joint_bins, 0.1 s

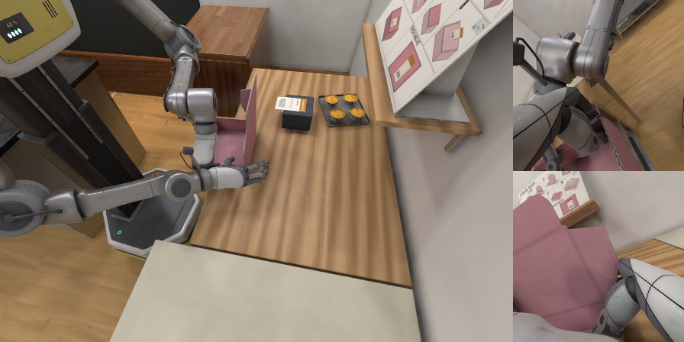R joints 20 23 -50 79 -8 -4 107, 641 -4 888, 14 87 -47, 99 -10 11, 103, tips 9 -7 133, 25 112 135, 7 113 135, -12 113 131. L joints 33 20 -60 98 42 -62 -16, 516 -48 846, 6 9 -99, -14 99 8, 4, tips 16 -36 133, 24 -56 134, 7 -57 134, -11 -58 130. Torso joints 874. Base. Camera 812 -436 1478, -18 55 -81, 96 27 -3

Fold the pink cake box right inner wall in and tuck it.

128 127 128 126 128 129 127 251 128 128 128 128 128 128 128 128 128 128 128 128 128 128 128 128 128 128 128 0 127 131 129 128 127 129 128 128 128 128 128 128 128 128 128 128
